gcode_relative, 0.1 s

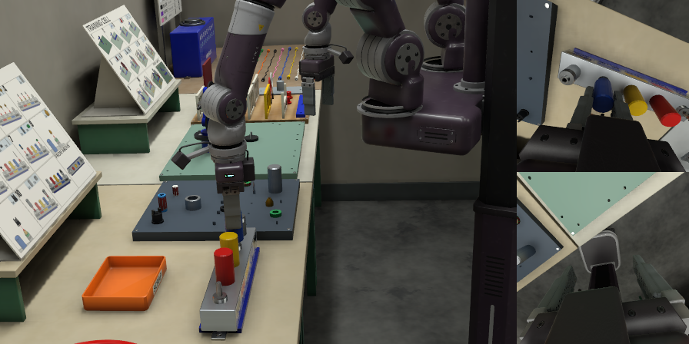R 351 -80 155, 0 0 -100, 0 -100 0, 94. L 257 489 95, 3 -5 -100, -55 83 -6, 32. Base. Camera -443 1526 648, 49 -80 -35, -86 -50 -6

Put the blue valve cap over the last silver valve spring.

T2 G91 G1 X0.0 Y0.4 Z-3.2 A0.0 B0.0 C0.0 S0.2
